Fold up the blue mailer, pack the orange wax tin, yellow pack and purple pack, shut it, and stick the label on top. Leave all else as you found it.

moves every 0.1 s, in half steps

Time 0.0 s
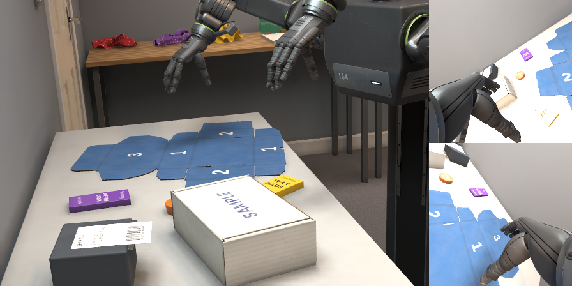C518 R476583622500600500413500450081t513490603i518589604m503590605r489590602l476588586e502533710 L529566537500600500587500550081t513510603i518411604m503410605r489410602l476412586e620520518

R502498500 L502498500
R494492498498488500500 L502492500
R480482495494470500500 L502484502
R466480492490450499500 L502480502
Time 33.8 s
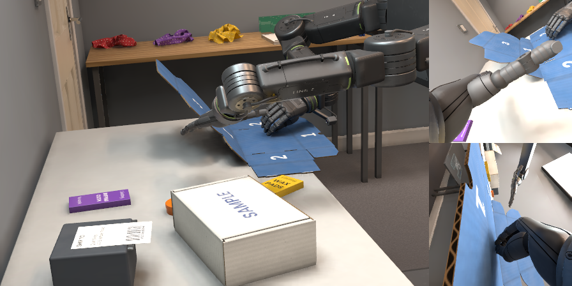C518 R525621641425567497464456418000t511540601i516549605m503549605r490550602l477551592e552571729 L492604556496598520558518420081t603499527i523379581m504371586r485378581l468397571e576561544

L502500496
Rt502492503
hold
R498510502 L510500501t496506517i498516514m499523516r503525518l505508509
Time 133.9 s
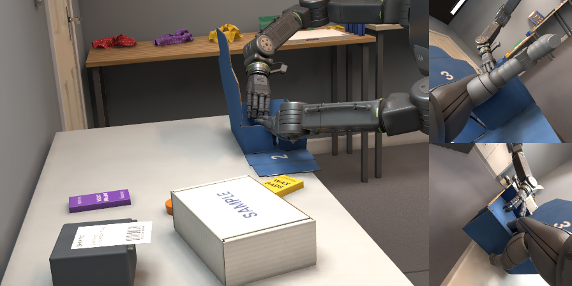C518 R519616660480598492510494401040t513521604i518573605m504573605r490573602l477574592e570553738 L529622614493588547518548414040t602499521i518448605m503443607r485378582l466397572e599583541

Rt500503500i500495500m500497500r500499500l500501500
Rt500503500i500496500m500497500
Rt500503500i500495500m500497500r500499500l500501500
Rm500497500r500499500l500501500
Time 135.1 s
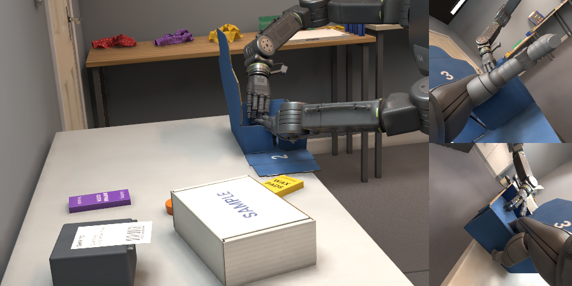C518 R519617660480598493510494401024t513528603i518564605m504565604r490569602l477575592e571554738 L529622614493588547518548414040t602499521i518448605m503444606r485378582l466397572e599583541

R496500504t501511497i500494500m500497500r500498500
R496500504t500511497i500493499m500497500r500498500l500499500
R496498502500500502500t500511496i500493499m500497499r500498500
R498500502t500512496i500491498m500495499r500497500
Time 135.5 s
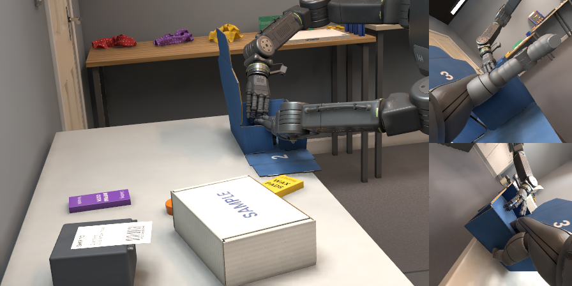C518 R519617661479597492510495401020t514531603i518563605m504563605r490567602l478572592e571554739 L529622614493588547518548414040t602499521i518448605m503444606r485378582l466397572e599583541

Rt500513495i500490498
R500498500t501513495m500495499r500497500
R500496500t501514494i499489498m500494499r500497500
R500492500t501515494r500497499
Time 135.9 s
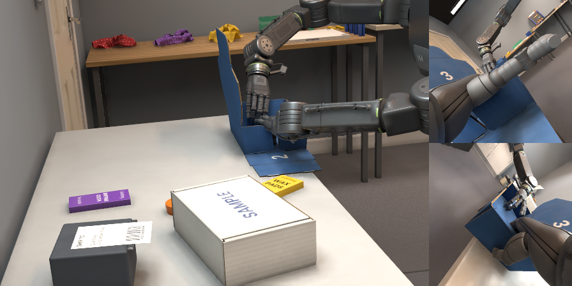C518 R519617661478597492510495401018t514532602i518562605m504562605r490563602l478572593e571554739 L529622614493588547518548414040t602499521i518448605m503444606r485378582l466397572e599583541

R500488500t501517493i499488498r500497499
R500486500t501518492i500488497m500494498r500497499
R500486498t501519491i500487497m500493498 Lt500501510
R500486498t502520491i499487497m500492498r500498500 Lt499502515
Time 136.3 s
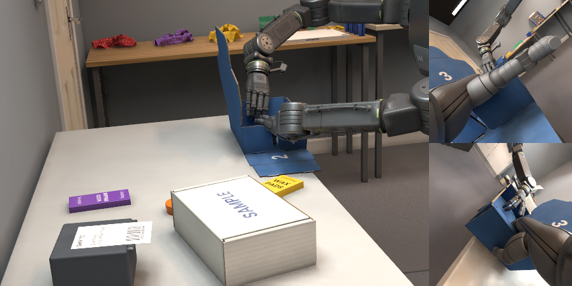C518 R519615661478597493510495401014t514533602i518559605m504560604r490561601l478572593e571553739 L529621614493587548518549414039t603497526i518448605m503443606r485378582l466397572e599584541

R500488498t502520490i499487497r500498500 Lt498503518
Rt502521489i499487496r500498500 Lt497506511
Rt502523488i500487496m500493498r500498500 Lt499504501
Rt502523488r500497500l499502500 Lt501500488i500500501
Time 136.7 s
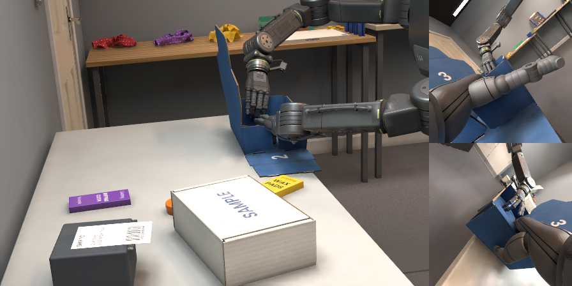C518 R519614661478597493510495401006t514536602i518554604m504555604r490558601l478572592e571553739 L529621614492587549518549415042t601500539i518448605m503443606r485378582l466397572e599584541

Rt503523487m500494498
Rt503524486i499489496m500495498r500497500
Rt503525485i499488496m500494498r500497500 Lt500501492
Rt503526485l500499500 Li500500499
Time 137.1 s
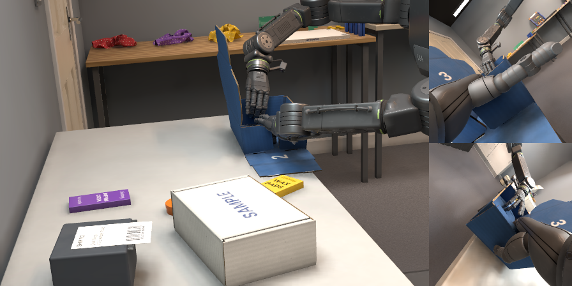C518 R519614661478597493510495401004t513537602i517553604m503554603r490556601l477574592e571553739 L529621614493587549518550415041t602499526i518448606m503443606r485378582l466397572e599584540

R500496494498500502500t503524487i500489497 Lt499502494
R500498494495500510500t501518491i500493498m500497499 Lt499501494
R500502494493502516500t501514494i500495499m500498500 Lt499500495
R500504494493502520500t500511495i499497499 Lt501497496
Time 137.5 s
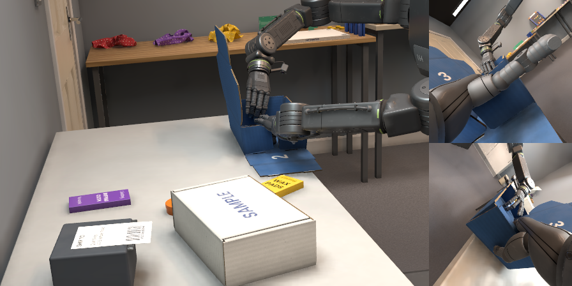C518 R518615661474596491510493401005t513536602i518553604m503554604r490556602l477573592e572553741 L529621614492587549518549415042t601500520i518448605m503444606r485378582l466397572e599584541

R500504494493502520500t500510496i500498499m500499499r500499500e509498512
R500504494491502520500t500509497i500499500
R500504494491502520500t500508497i500501500m500500499l500501500 Lt500502512i500500501
R498506494491502520500m500501500 Lt498504519
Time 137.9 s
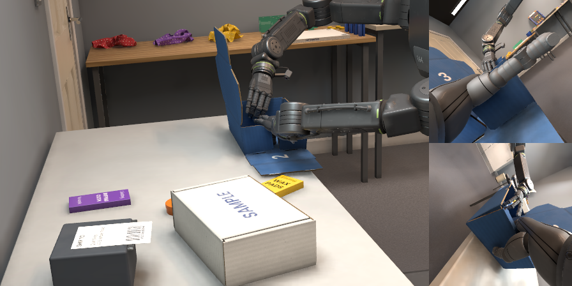C518 R518615661462592487509490401008t513534604i518553604m503555603r490555602l477573592e574553743 L529622614492588548518548414039t603498524i517448605m502444606r485378582l466397572e599584540

R500506494493502520500t499510496i500499500m500500501 Lt496505524i500501501
R500508494493502520500t500510496i500497499l500501500 Lt495505518i501500501
R500508494493502518500 Lt498502506
R500510494 Lt501499496i501499501
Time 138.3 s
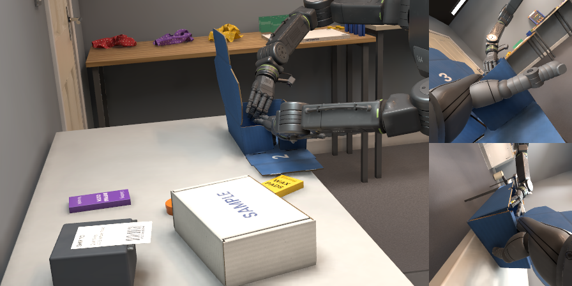C518 R517616660453587484509487401008t513533604i518552604m503555604r490555602l477575592e575554745 L529622614492588547518548414044t599503543i518448606m503445606r485378582l466397572e599584540

R502512494i500499500
R502516494
R502518492 Lt501501493i499500499
R500520492 Lt500504493i499496499
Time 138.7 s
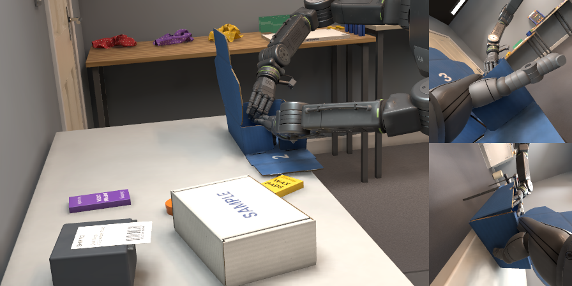C518 R517617660452586483509486401008t512532604i518552604m503554604r490555602l477575592e575555745 L529622614492588547518548414043t601502535i518448606m503445606r485378582l466397572e599584541

R501522490t502510497 Lt499504493i498493500
R501522490 Lt499503493i499497499
R501524488 Lt499501494i500502500
R501526488t503512496 Lt501497496
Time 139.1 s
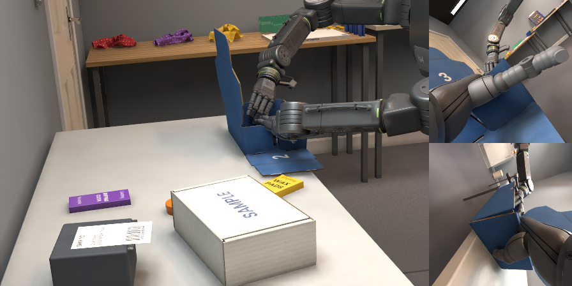C518 R518618660452586484509486401010t510530604i518551604m503554604r490555602l477575592e575555744 L529622614493588547518548414048t600505527i517445605m502445606r485378582l466397572e599584541

R501526488 Lt502493499i501503500
R501524490500498502500 Lt503491500
R498502498500500500500 L498502498500500500500t502492499
Lt502494498i500501500
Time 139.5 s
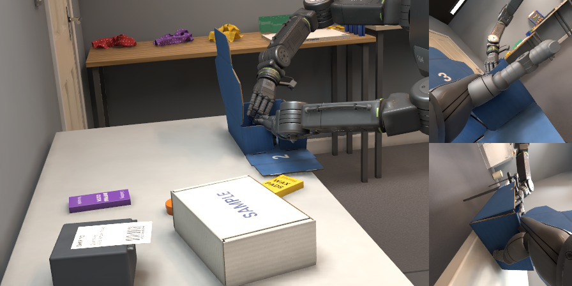C518 R518618660453587484509486401011t510530604i518551604m503554604r490555602l477575592e575555744 L529622614493588547518547414038t603497526i518447605m503445606r485378582l466397572e598584541

Lt501495498
Lt501496497
Lt500498496
Lt500500496
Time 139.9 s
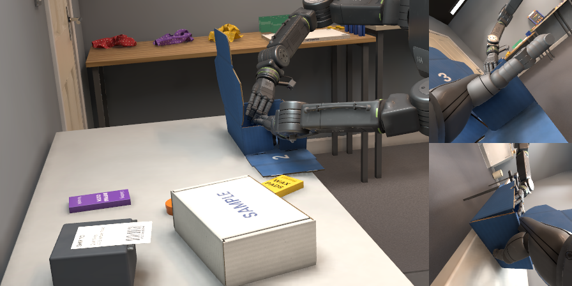C518 R517618659453587484508486401009t511531604i518551604m503554604r490555602l477575592e575555744 L528622614493588547518548414032t604492522i517448605m503446606r485378582l466397572e599584540

Lt499502497
Lt499504497m499501500
Lt499506499m499502500
R504510494 Lt499505497
R506520492500496502500 Lt498504498
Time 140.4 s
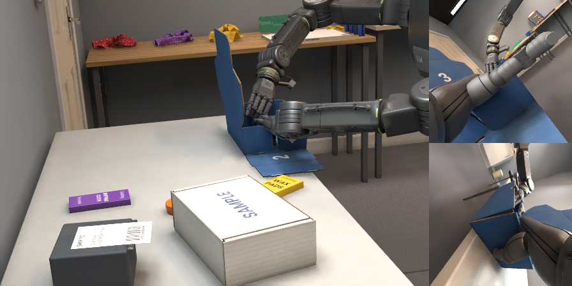C518 R517618659452586484508486401009t511531604i518551604m503554604r490555602l477575592e575554744 L528621614493588547518548414037t603497519i517448605m502447606r485378582l466397572e599584540

R507526490500496504500 Lt497506504
R506526492 Lt497507512
Lt499503515
Lt500501509
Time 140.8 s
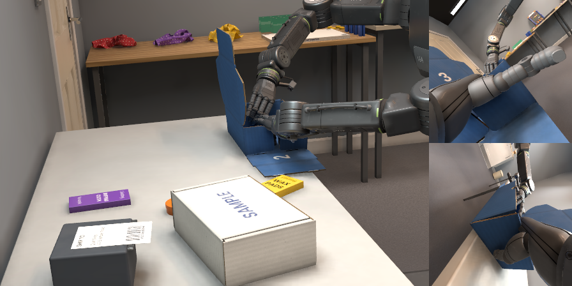C518 R517618659452586484509486401010t509530604i518551604m503554604r490555602l477575592e574555744 L529621614493588547518548414044t600504530i517448605m502447606r485378582l466397572e599584540

Lt501498500
Lt501497497
Lt501497497
Lt502496497
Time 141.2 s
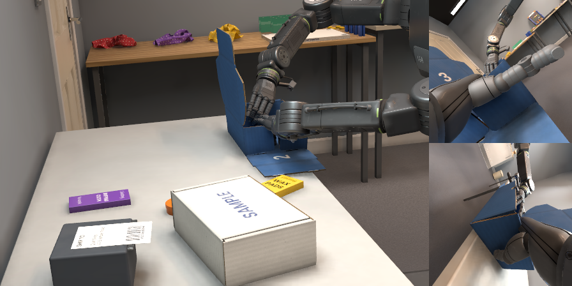C518 R517618659453587484509486401010t509530604i518551604m503554604r490555602l477575592e574555744 L529621614493588547518548414041t601501528i517448605m502447606r485378582l466397572e599584541

Lt502496497
Lt501496497
Lt500495498
Lt500500499
